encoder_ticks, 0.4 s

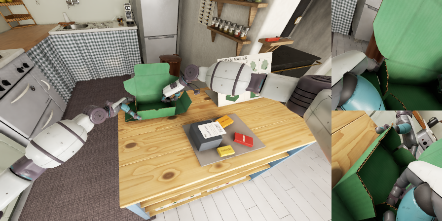R joints 104 48 -88 87 105 -45 -66, 819 -178 39, 31 1 -95, 4 100 2, 0, tips 23 44 132, 28 63 135, 9 56 79. L joints 69 40 -53 95 70 -32 52, 792 25 30, -6 -82 -56, -100 5 3, 119, tips 38 33 143, 30 -145 147, 4 -134 151. Torso joints 418. Base. Head -13 45. Camera 221 -18 572, 69 -16 -71, -22 -97 0
3230,2599,1050,3042,3246,1536,1298,0,23,44,132,28,63,135,9,56,79,2837,2507,1441,3134,2841,1686,2640,119,38,33,143,30,-145,147,4,-134,151,418,0,0,2048,1901,2563

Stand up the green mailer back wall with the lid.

3228,2596,1049,3042,3246,1536,1296,0,23,43,132,28,63,135,9,56,79,2840,2501,1436,3122,2857,1679,2627,119,40,25,147,30,-139,150,6,-121,153,417,0,0,2048,1901,2563
